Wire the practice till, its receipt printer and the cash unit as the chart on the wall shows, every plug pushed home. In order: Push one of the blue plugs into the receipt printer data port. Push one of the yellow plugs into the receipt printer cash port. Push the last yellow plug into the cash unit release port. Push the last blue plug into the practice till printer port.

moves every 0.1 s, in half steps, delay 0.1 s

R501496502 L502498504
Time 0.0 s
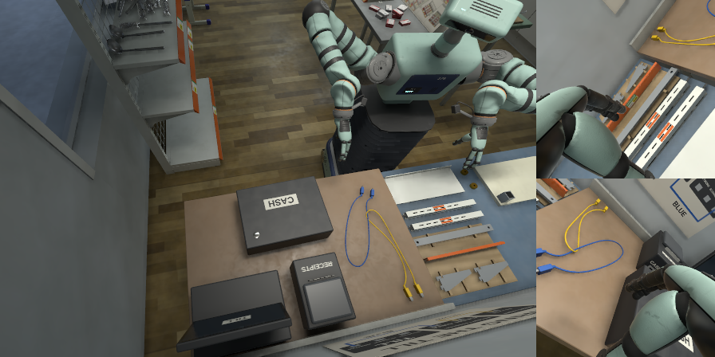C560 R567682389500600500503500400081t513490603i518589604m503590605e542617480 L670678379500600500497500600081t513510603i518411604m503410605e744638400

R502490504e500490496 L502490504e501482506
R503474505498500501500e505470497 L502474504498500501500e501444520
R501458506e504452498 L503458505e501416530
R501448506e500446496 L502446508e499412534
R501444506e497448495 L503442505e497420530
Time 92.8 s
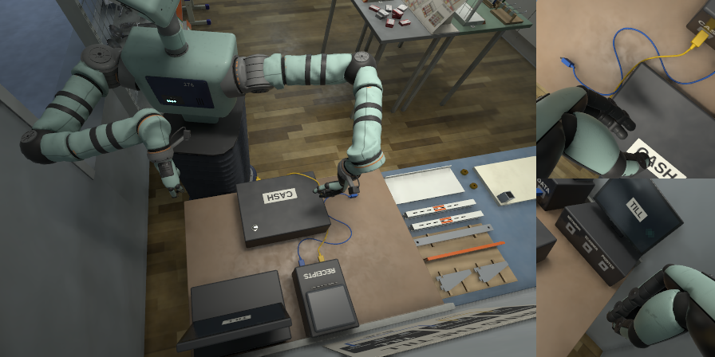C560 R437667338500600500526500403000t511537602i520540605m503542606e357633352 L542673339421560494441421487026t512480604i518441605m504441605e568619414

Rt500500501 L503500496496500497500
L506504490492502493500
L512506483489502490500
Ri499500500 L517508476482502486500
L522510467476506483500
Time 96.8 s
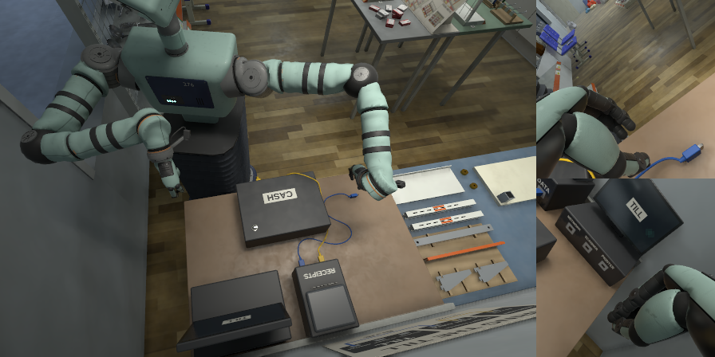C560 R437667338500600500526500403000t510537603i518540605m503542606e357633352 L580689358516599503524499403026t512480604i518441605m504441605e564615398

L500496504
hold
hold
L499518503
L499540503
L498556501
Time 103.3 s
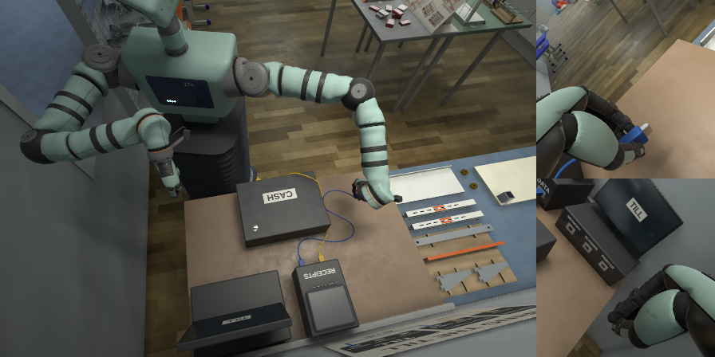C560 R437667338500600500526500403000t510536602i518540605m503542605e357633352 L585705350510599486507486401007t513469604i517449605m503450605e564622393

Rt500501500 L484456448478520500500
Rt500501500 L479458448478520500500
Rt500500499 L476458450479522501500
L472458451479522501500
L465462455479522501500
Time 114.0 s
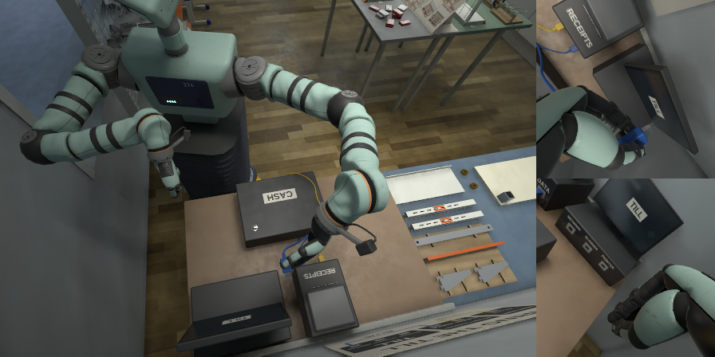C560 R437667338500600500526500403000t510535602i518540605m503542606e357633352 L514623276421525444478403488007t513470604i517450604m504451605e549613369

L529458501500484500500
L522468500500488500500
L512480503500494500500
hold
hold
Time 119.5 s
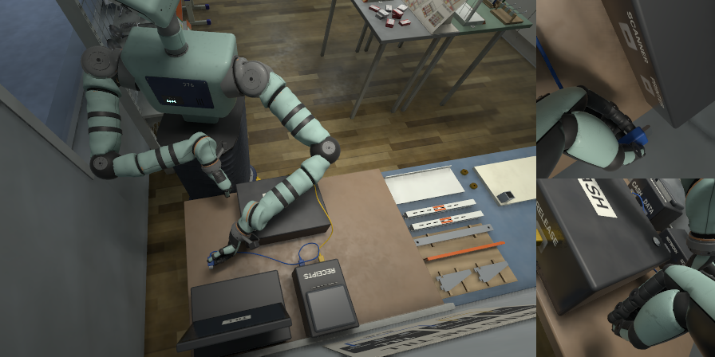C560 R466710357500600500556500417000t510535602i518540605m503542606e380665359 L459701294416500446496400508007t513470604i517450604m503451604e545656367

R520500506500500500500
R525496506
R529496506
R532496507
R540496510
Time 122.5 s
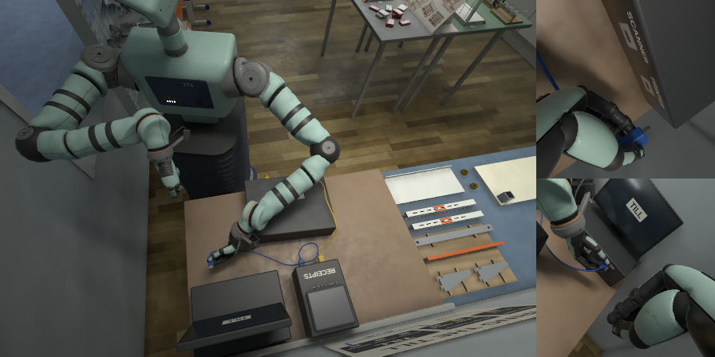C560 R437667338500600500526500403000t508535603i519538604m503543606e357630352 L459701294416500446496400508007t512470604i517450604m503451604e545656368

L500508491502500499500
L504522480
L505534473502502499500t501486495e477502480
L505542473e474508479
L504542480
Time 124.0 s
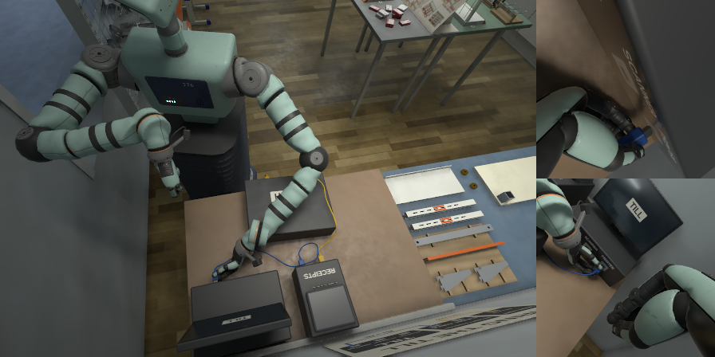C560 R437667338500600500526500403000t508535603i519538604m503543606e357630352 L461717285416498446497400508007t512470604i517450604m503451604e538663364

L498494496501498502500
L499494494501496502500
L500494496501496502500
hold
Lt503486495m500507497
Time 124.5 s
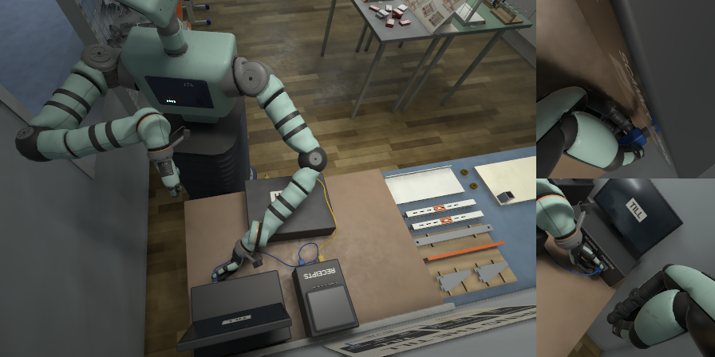C560 R437667338500600500526500403000t508535603i519538604m503543606e357630352 L461717284417498445498400506007t511470604i517450604m503451604e537664364

hold
Lt503482494i500510497
Lt505473487i500516493m501511495
L501494497500498500500t505472486i500517492
L500494496501496502500t505471486i499518492m502512494
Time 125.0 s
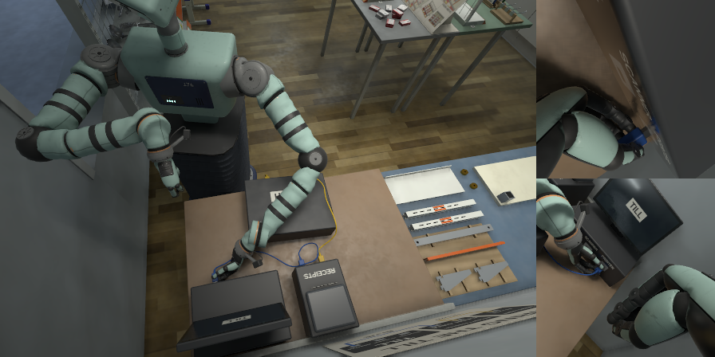C560 R437667338500600500526500403000t508535603i519538604m503543606e357631352 L461717284417498444499400506006t512469604i520450604m502451605e537664364

L501492493501496502500i497517492
L503490488i494515493
L505488482500498500500
L505488482
L503490483t509472486i498518492m500514493
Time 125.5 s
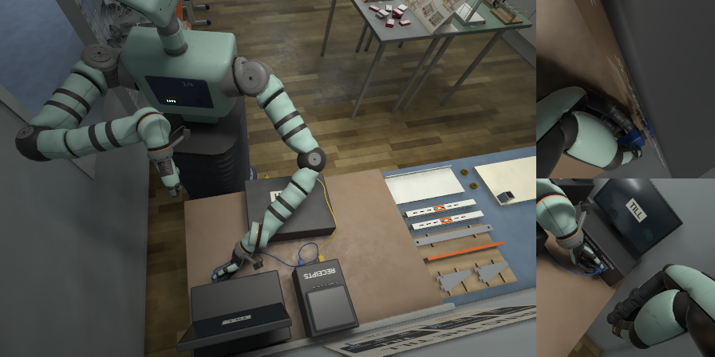C560 R437667338500600500526500403000t508535603i519538604m503543606e357631352 L461717283418498443500400504006t509468604i517450604m504450605e536664363

hold
L500492491
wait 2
Rt500499500i500501501m500499499 L500494496496500500500t510472486
Rt500493501i501508502m500506500 L498496501493500499500t508478490i501514494m500510495
Rt500486501i500515502m500516502 Lt503492498i500505499m500504499
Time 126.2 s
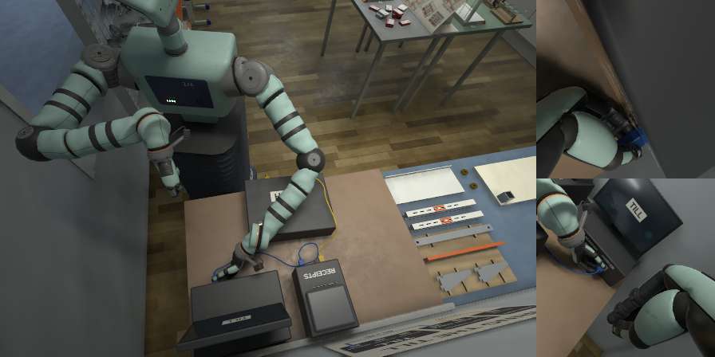C560 R437667338500600500526500403000t508533603i519539605m503544606e357631352 L461717282418497443499400506006t510469604i517450604m504450605e536665363

Rt501485501i501518501m500516500 Lt499500500i499499500m500499500
Rt502489500i500514500m500510499 L499496498t499501500i499498500m500498500
Rt502495500i499509499 Lt500501500i500498500m500498500
Lt500502499i500497500m500498500
Rt501500501m500501500 Lt501507500i500493501m500495500
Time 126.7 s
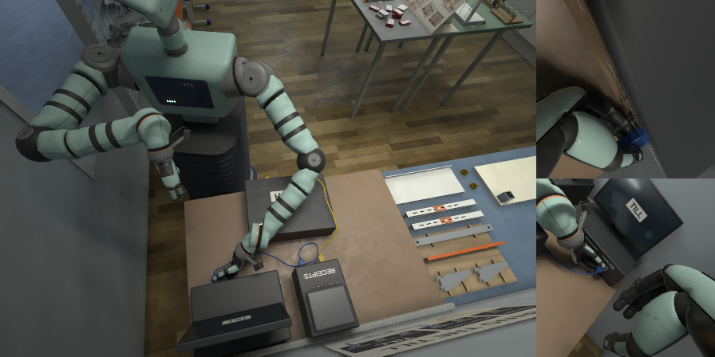C560 R437667338500600500526500403027t510519604i518558605m503558605e357631352 L462717282418497443499400507011t509472604i516449604m504448605e536665363

Rt501500500 Lt503509500i501489501m500495500
Rt502501500 Lt503506500i501488501m499496500
Li502487501
L500498500499500498500i502488501m499497500
L502498504500500496500t501500500i502489501
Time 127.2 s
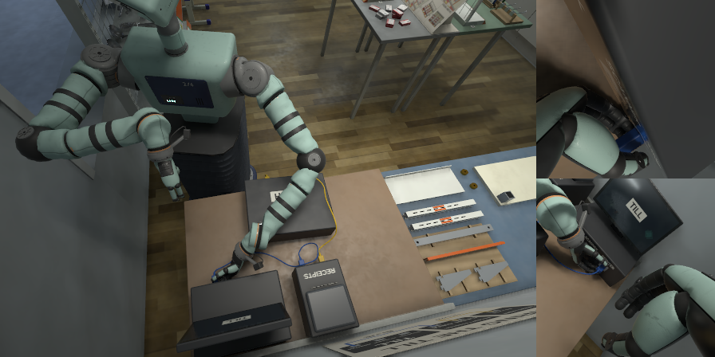C560 R437667338500600500526500403027t512519604i518558605m503559605e357631352 L461716282418497443499400507024t512479604i516442604m504443605e536664363

L506498508502500490500i503489502
L511498513504500485500
L515494517504500480500i503495501m499497501
L518488524504500476500i502499500
L517478532505500478500i499507500m500499501
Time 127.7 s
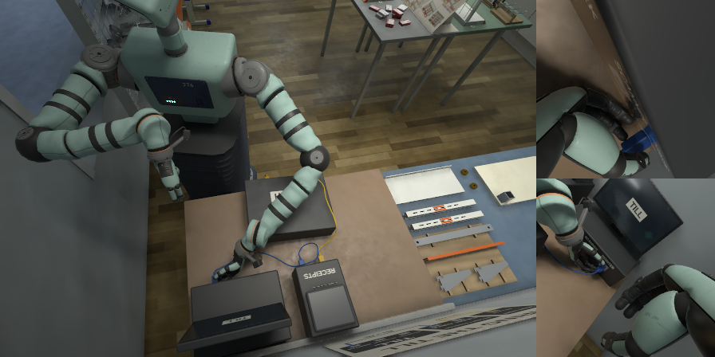C560 R437667337500600500526500403027t512519604i518558605m503559605e357630352 L465716285418511443484401504031t512479604i520431606m503441605e540656362

L511454532502500490500i498510500m501501500
L502430532499500507500i498510499e533462518
L497420535496500515500e533464522
L496418533495500518500m500501500
L497424530495502518500i500501500
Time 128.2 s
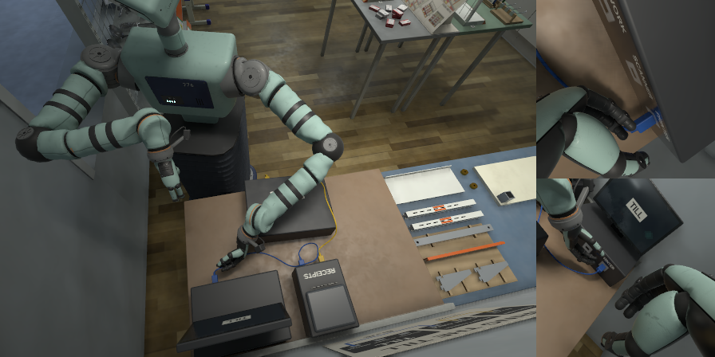C560 R437667338500600500526500403027t512519604i518558605m503559605e357630352 L467701293419509442486401505025t512479604i518442605m504442606e549647368

L498434528497502517500
L495444522498502514500
L495458518498502510500
L496476511
hold
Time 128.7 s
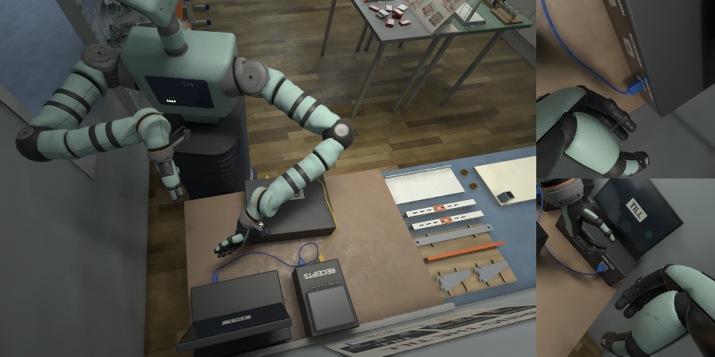C560 R437667338500600500526500403027t512519604i518558605m503559605e357630352 L467686298418498443498400507024t512479604i518443605m504442606e553642372

hold
hold
L515492517
L533486535
L548480550
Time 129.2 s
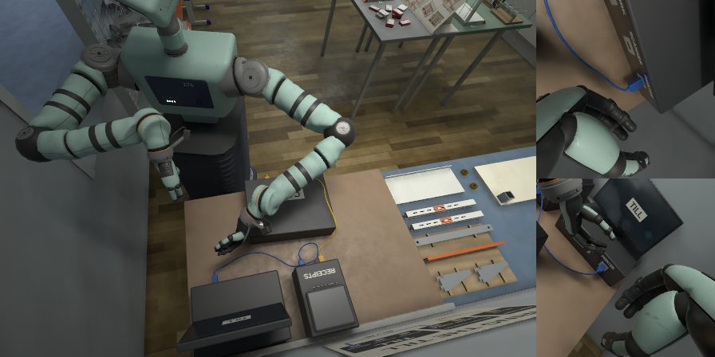C560 R437667337500600500526500403027t512519604i518558605m503559605e357630352 L469685301418498443498400507024t512479604i518443605m504442606e556639376

L557476559498500501500
L563474567
L567474570
L562476564
L553478554500500500500
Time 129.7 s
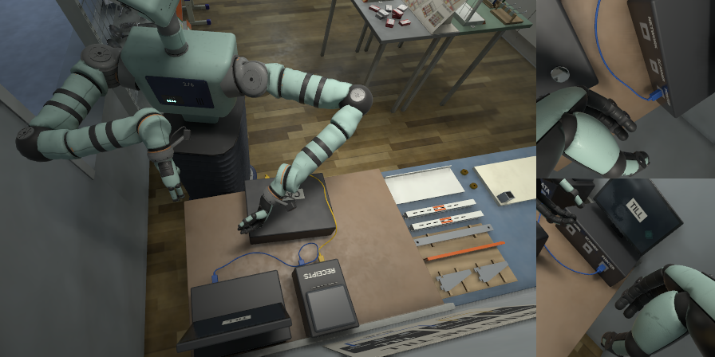C560 R437667338500600500526500403027t512519604i518558605m503559605e357631352 L489679319418497443499400507024t512479604i518443605m504442606e565621396

L541482544
L531486536
L525488528
L515490517
hold
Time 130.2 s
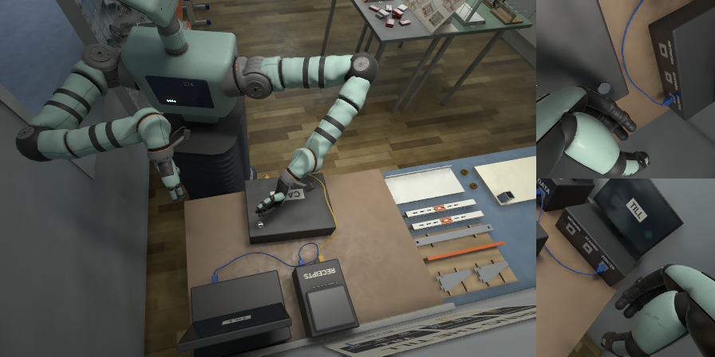C560 R437667338500600500526500403027t512519604i518558605m503559605e357631352 L498676327418497443498400507024t512479604i518443605m504442606e564611405

hold
hold
hold
hold
hold
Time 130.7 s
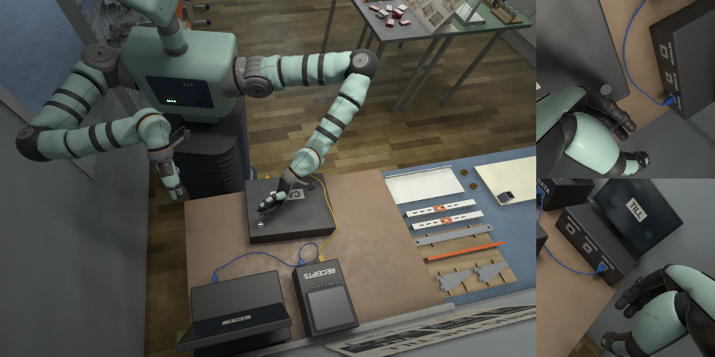C560 R437667338500600500526500403027t512519604i518558605m503559605e357631352 L498676327418497443499400507024t512479604i518443605m504442606e564611405

hold
hold
hold
hold
hold
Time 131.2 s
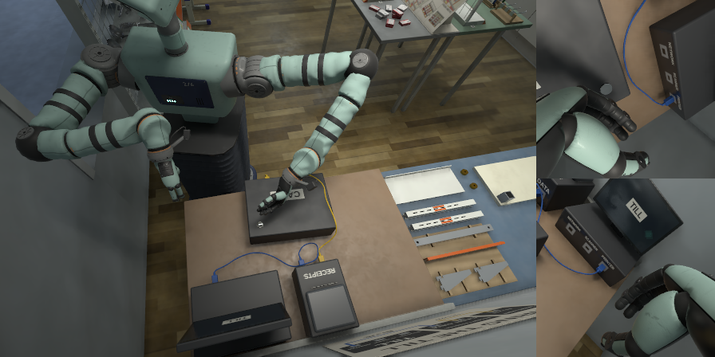C560 R437667338500600500526500403027t512519604i518558605m503559605e357631352 L498676327418497443499400507024t512479604i518443605m504442606e564611405

done
